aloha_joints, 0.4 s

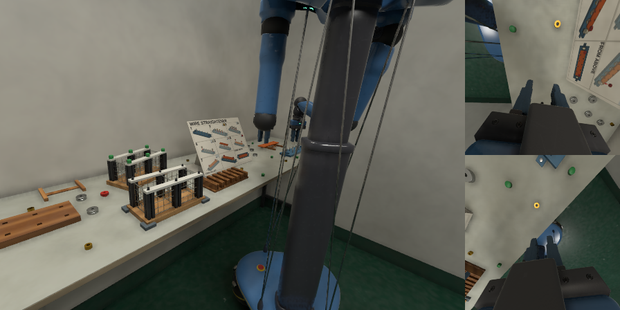R joints -31 7 101 0 -107 16, 418 -12 165, 1 0 -100, 25 -97 0, 19. L joints -6 -16 124 0 -108 140, 328 191 164, 0 0 -100, 71 70 0, 39. Torso joints 820. Base. Camera -895 302 439, 95 5 -30, 7 -100 7
[-0.100, -0.280, 2.163, -0.004, -1.882, 2.446, 0.42, -0.544, 0.117, 1.759, -0.003, -1.870, 0.288, 0.20, 0.820, 0.000, 0.000, 0.000]

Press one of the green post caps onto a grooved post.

[-0.102, -0.277, 2.160, -0.005, -1.883, 2.447, 0.42, -0.541, 0.119, 1.756, -0.001, -1.869, 0.286, 0.20, 0.820, 0.055, -0.041, -0.018]
